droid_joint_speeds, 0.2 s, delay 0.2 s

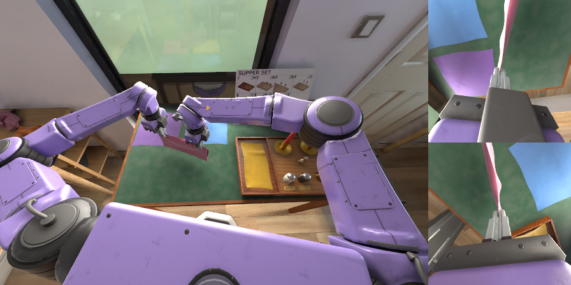R joints 102 -6 74 82 78 89 -21, 416 129 162, 0 0 -100, 98 -20 0, 2. L joints 69 72 108 115 48 110 86, 450 307 161, 0 -1 -100, -98 19 0, 2. Torso joints 768. Base. Head 10 58. Camera 119 12 689, 52 9 -85, 17 -99 0

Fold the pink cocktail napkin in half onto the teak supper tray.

[0.00, -0.01, 0.00, -0.01, 0.00, 0.00, 0.00, 0.97, 0.00, 0.01, 0.00, 0.00, 0.00, -0.01, 0.00, 0.97, 0.000, 0.000, 0.000, -0.35, 0.00, 0.00]
